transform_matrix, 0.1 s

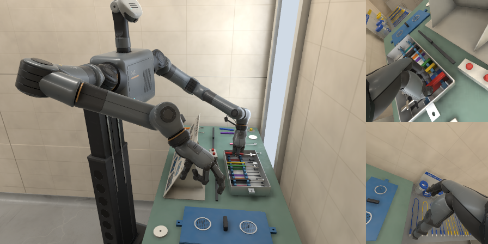R 540 -397 348, 0 1 -100, 100 -9 0, 96, tips 17 -13 122, 29 106 123, 6 107 125, -13 40 66. L 526 292 60, -8 22 -97, -18 95 24, 7, tips 17 -34 123, 25 -59 124, 6 -57 124, -13 -42 57. Base. Camera 721 -988 810, -34 85 -40, 93 37 -1
right matrix: 0.087 0.996 -0.002 0.540 0.996 -0.087 0.009 -0.397 0.009 -0.003 -1.000 0.348; gripper: 0.096; thumb: 0.017 -0.013 0.122; index: 0.029 0.106 0.123; middle: 0.006 0.107 0.125; ring: -0.013 0.040 0.066
left matrix: -0.980 -0.182 -0.085 0.526 -0.196 0.954 0.224 0.292 0.040 0.237 -0.971 0.060; gripper: 0.007; thumb: 0.017 -0.034 0.123; index: 0.025 -0.059 0.124; middle: 0.006 -0.057 0.124; ring: -0.013 -0.042 0.057
base: 0.000 0.000 0.000

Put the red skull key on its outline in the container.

right index: 0.029 0.106 0.124
left matrix: -0.979 -0.184 -0.083 0.526 -0.198 0.954 0.224 0.292 0.038 0.236 -0.971 0.045; gripper: 0.000; thumb: 0.019 -0.050 0.117; index: 0.024 -0.051 0.121; middle: 0.006 -0.048 0.120; ring: -0.013 -0.041 0.058
